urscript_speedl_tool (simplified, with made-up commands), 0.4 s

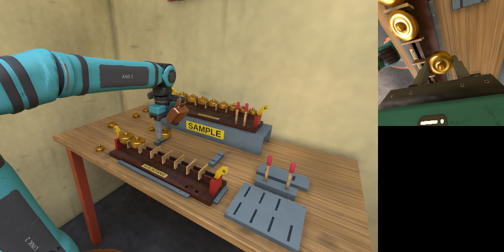R -93 351 724, 1 100 0, 56 0 83, 53. Base. Camera 479, 1 41 91, 100 -1 0

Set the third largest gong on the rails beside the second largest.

speedl(in_tool([0.040, -0.108, 0.046, 0.00, 0.00, 0.00]), a=5)
rq_move(154)
set_base([0.000, 0.000, 0.000])
